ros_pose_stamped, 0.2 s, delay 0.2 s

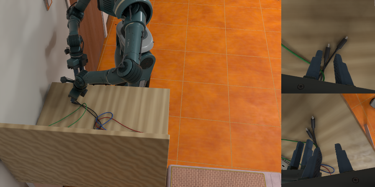R 357 177 928, 11 34 -93, -77 -56 -30, 29. L 418 252 874, 30 -29 -91, -70 -72 0, 25. Base. Camera 459 1365 2162, -22 -60 -77, -93 38 -2
right_pose: {position: {x: 0.3572, y: 0.1769, z: 0.9278}, orientation: {x: -0.884, y: 0.430, z: 0.025, w: 0.182}}
right_gripper: {position: 0.0288}
left_pose: {position: {x: 0.4185, y: 0.2522, z: 0.8740}, orientation: {x: 0.905, y: -0.367, z: 0.199, w: 0.078}}
left_gripper: {position: 0.0247}
base: {forward: 0.0000, left: 0.0000, turn_left: 0.000}

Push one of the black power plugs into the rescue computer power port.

right_pose: {position: {x: 0.3575, y: 0.1767, z: 0.9275}, orientation: {x: -0.884, y: 0.430, z: 0.026, w: 0.182}}
left_pose: {position: {x: 0.4380, y: 0.2333, z: 0.8392}, orientation: {x: 0.903, y: -0.373, z: 0.198, w: 0.080}}
base: {forward: 0.0002, left: 0.0001, turn_left: 0.000}
